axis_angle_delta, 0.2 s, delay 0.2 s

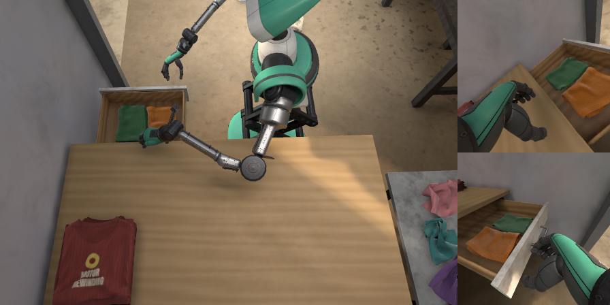R 507 -147 777, -4 60 -80, 100 7 0, 51, tips 15 14 125, 21 80 126, 4 80 125, -13 80 122, -28 82 110. L 550 269 897, 1 -10 -99, -98 18 -3, 70, tips 15 -5 124, 21 -89 125, 4 -90 125, -12 -90 122, -28 -92 108. Base. Camera 263 895 2176, -2 -40 -92, -100 4 0

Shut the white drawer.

right position: -0.6 0.9 -5.6; rotation: 0.97 0.01 -0.25 2.9; gripper: 5.1; thumb: 0.0 0.0 0.0; index: 0.0 0.0 0.0; middle: 0.0 0.0 0.0; ring: 0.0 0.0 0.0; little: 0.0 -0.1 0.0
left position: -1.4 5.2 0.7; rotation: 0.07 -0.99 -0.11 1.0; gripper: 7.3; thumb: 0.0 0.1 0.0; index: 0.0 -0.1 0.0; middle: 0.0 -0.1 0.0; ring: 0.0 -0.1 0.0; little: 0.0 -0.1 0.0
base: 0.0 0.0 0.0
